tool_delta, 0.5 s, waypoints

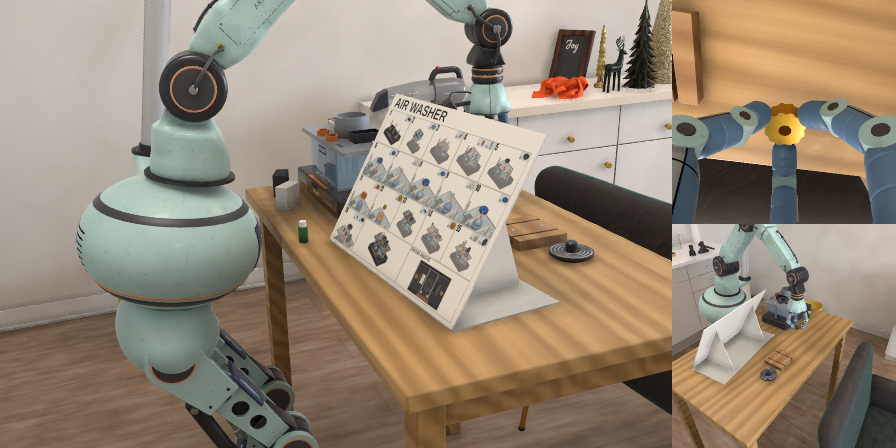R 284 375 1414, 1 100 0, 4 0 100, 23, tips 0 -18 147, 17 10 147, -18 11 147. Base. Camera 496, -1 34 94, 100 4 0

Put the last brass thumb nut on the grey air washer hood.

R616515448499501402485t500508497i492494496m510494496 B500500500
